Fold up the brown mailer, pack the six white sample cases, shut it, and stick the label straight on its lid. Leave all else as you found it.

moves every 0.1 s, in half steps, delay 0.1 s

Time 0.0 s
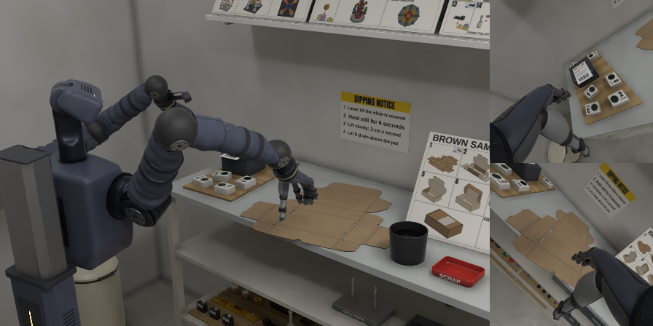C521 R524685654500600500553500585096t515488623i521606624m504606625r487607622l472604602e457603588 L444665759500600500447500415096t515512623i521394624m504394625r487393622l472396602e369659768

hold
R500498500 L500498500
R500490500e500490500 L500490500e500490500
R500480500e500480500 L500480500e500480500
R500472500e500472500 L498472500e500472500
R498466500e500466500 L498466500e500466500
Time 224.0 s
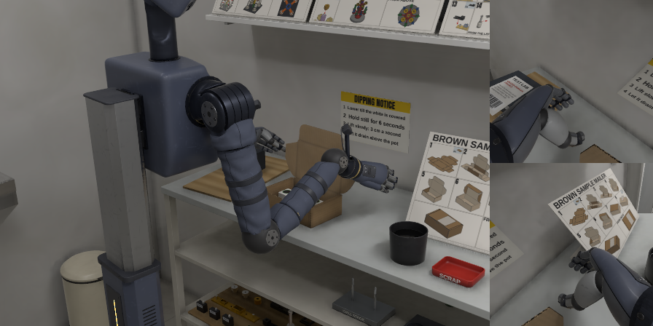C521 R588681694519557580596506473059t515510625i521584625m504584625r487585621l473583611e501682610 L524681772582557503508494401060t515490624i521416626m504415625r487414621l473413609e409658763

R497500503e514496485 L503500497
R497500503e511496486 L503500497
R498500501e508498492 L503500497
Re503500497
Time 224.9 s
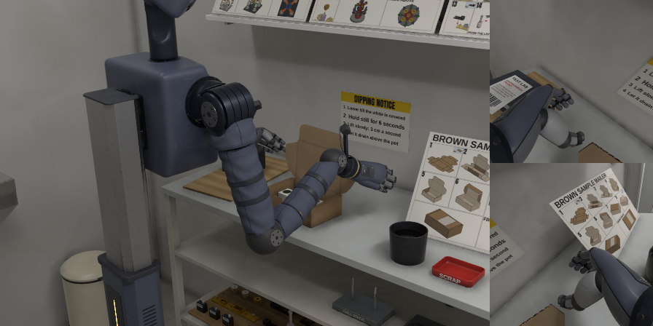C521 R588681695519557580596506473061t515509625i521585625m504585625r487585621l473583611e503681607 L524681771582557503508494401060t515490624i521416626m504415625r487414621l473413609e409658763

R489498512e500500502 L507500487
R492498508e508496494 L505500489
R490500506e509496490 L505498489
R488500506e504498491 L504500484
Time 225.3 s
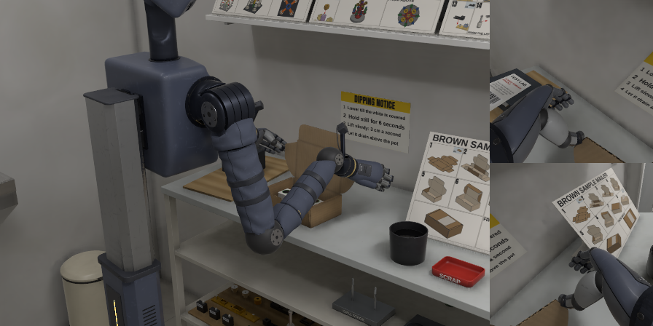C521 R586681697519558580596506473058t514511625i521585625m504585625r487585621l473583611e503681608 L526681769582557503508494401058t514488624i521416626m504415625r487414621l473413609e411659761

R485500503t501494499e497500493 L500500482t501505500
R481500502t501492499 L496500481t501508500
R478500499t502489499 L493500478t502511500
R478500497t502486500 L491500477t502513500
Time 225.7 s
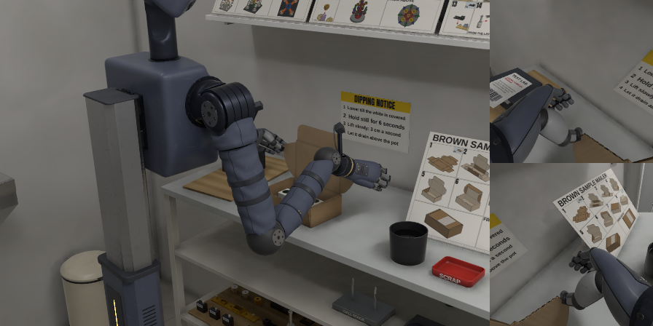C521 R583680696519558579596506473052t514517624i521585625m504585625r487585621l473583611e503681605 L525680767582558503508494401052t514482624i521416626m504415625r487414621l473413609e411660761

R484500500t503483500 L496500483t502516500
Rt503482500 L503500488t502517500
R494502507t504481500 Lt503518500
Rt504484500 Lt503515500
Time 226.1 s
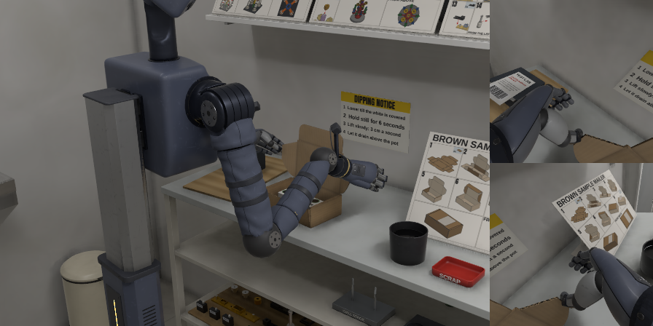C521 R581680695519557580596506473056t514513624i521585625m504585625r487585621l473583611e502681604 L523680765582557503508494401056t514487624i521416626m504415625r487414621l473413609e410660761

Rt503489500
R497502503t502494500l500499500
Rt501498500l499504499 Lt502502499
Rt501500500l499505498 Lt502500500
